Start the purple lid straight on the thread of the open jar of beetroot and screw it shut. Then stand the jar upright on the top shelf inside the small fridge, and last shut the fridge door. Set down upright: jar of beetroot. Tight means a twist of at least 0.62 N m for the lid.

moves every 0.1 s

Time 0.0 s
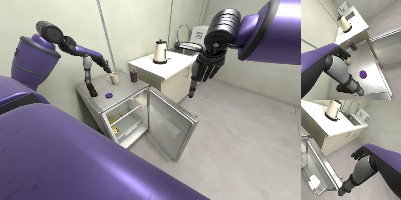C542 R574588381500600500547500588168t526482716i537682718m507683719r478684713l451681680e655515275 L405594426500600500453500412168t526519716i537318718m507317719r478316713l451319680e325597328

R500499498 L499500498t500499500i500501500m500501500r500501500l500501500
L500502499500499500500t500491501i500509501m500509500r500509500l500507504
L500507501500496500500t500488501i500515501m500512500r500512500l500508504
L501516503500493500500t500485501i500513500m500512500r500512500
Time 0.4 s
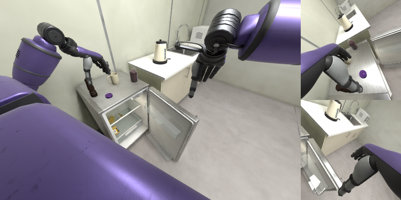C542 R574588381500600500547500588168t526482716i537682718m507683719r478684713l451681680e655515275 L405597427500600500457500410152t527507717i537331720m507328719r478327713l452329685e326598327

L501524506501490500500t500487500i500511500m500512500r500512500l501507504
L502533509501486500500t500488500i500512500m500512500r500512500l500509504
L502539511501484500500t500488500i500512500m500512500r500512500l500511504
R499499499 L502545510501483500500t500487500i500512500m500512500r500512500l500508503
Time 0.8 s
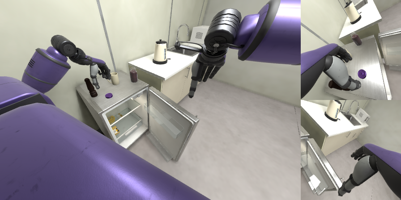C542 R574588381500600500547500588168t526482716i537682718m507683719r478684713l451681680e655515275 L406612432500600500478500402119t527490718i537347719m507343719r478343713l452342690e326603324

L502549510501484500500t500490500i500505500m500512500r500512500l500509501
L502547507501488500500t500497500i500505500m500505500r500505500
L501541503501493500500t500502500i500501500m499500500r500504500l500504500
L500530500t500492500i500506500m500502500
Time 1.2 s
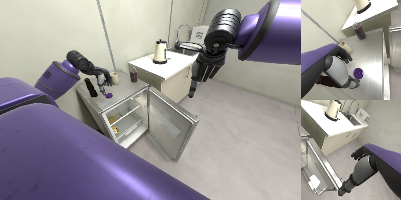C542 R574588381500600500547500588168t526482716i537682718m507683719r478684713l451681680e655515275 L407631435500600499495499400107t527485718i537352719m507350719r478352713l452349691e328610321

L500519499t500497500i500502500m500503500
L499509499t500487500i500507500m500505500
L500503498t500502500i500499500m500501500
L500501498
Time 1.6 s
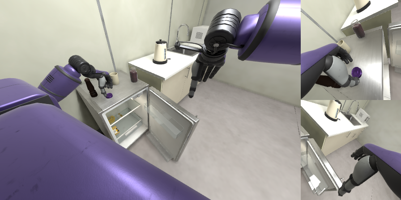C542 R574588381500600500547500588168t526482716i537682718m507683719r478684713l451681680e655515275 L407635435500600500494500400096t527478718i537356719m507354719r478353713l452349691e328614318

hold
hold
Lt500501500
hold
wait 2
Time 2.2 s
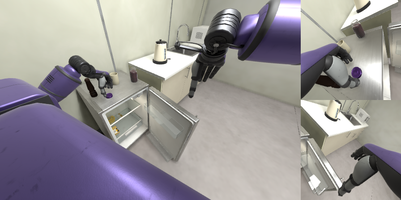C542 R574588381500600500547500588168t526482716i537682718m507683719r478684713l451681680e655515275 L407635435500600500494500400101t526482718i537355719m507354719r478353713l452349691e328614318

L499498498
L499498497
hold
hold
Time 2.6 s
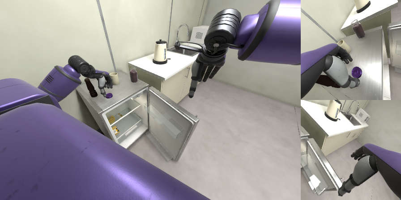C542 R574588381500600500547500588168t526482716i537682718m507683719r478684713l451681680e655515275 L407635435500600501494501400101t526482718i537355719m507354719r478353713l452349691e328614317

hold
L500505499t500495500i500505500m500505500r500505500l500505500
L500511499
L500518498i500505500m500505500r500505500l500505500
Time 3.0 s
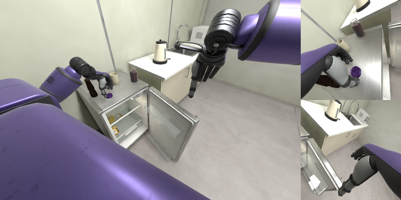C542 R574588381500600500547500588168t526482716i537682718m507683719r478684713l451681680e655515275 L407638435499600500494500400093t527478718i537359719m507358719r478357713l452354691e328615317

L500520498t500496500i500505500m500505500r500505500l500505500
L500518498t500496500i500505500m500505500r500505500l500505500
L500513499t500496500i500505500m500505500r500505500l500505500
L500509499t500496500i500505500m500505500r500505500l500505500
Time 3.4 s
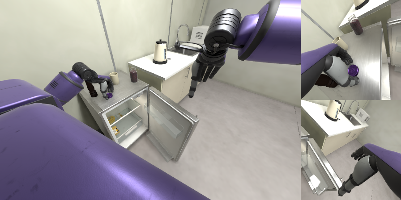C542 R574588381500600500547500588168t526482716i537682718m507683719r478684713l451681680e655515275 L407646435500600500494500400082t527473718i536365719m507365719r478364713l452361691e329618314

L500506498t499496500i500505500m500505500r500505500l500505500
L499503498t500496500i500505500m500505500r500505500l500505500
Lt500495500i500505500m500505500r500505500l500505500
L499504499t500495500i500505500m500505500r500505500l500505500
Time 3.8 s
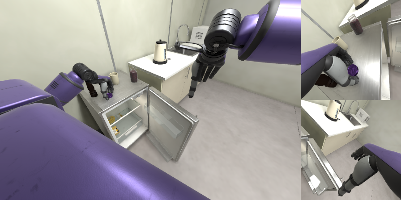C542 R574588381500600500547500588168t526482716i537682718m507683719r478684713l451681680e655515276 L407646435500600500494500400074t526471718i536370720m507372719r478370713l452367691e329619313

Lt500495500i500505500m500505500r500505500l500505500
Lt500494500i500506500m500505500r500505500l500505500
Lt500494500i500506500m500505500r500505500l500505500
Lt500493500i500506500m500505500r500505500l500505500
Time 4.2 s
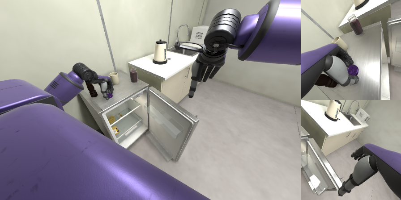C542 R574588381500600500547500588168t526482716i537682718m507683719r478684713l451681680e655515276 L407646435500600500494500400065t526469718i536376720m507378719r479377713l452374691e329619313

L499504499501500500500t500493500i500506500m500505500r500505500l500505500
Lt500497500i500506500m500501500r500505500l500505500
Li500506500r500505500l500505500
Lt500494499i500502499m500501499r500505500l500504500
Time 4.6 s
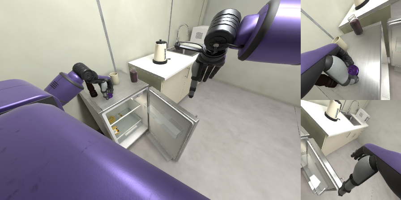C542 R574588381500600500547500588168t526482716i537682718m507683719r478684713l451681680e655515276 L407646435500600500494500400062t526469718i536381720m507380719r479384713l452381691e329619313

Lt500492499i500502499m500502500
hold
L499501499t500492499m500502500e501495509
L499498499
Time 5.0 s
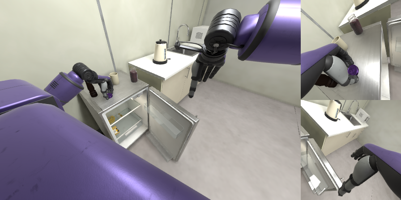C542 R574588381500600500547500588168t526482716i537682718m507683719r478684713l451681680e655515275 L407646435500600500494500400060t526467718i537380719m507380720r479386713l452382691e329618313

L499492499
L501485500501499500500
L506475506500497500500
L510471512500495500500
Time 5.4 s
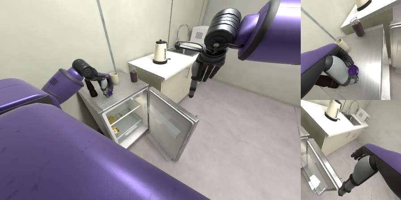C542 R574588381500600500547500588168t526481716i537682718m507683719r478684713l451681680e655515276 L409639437500600501498501400060t526466718i537380719m507380720r479386713l452382691e329615317

L511474515500495500500e502464541
L511481514500495500500e497458535
L509484513501495499500e498459530
L508484512502495498500e504470526
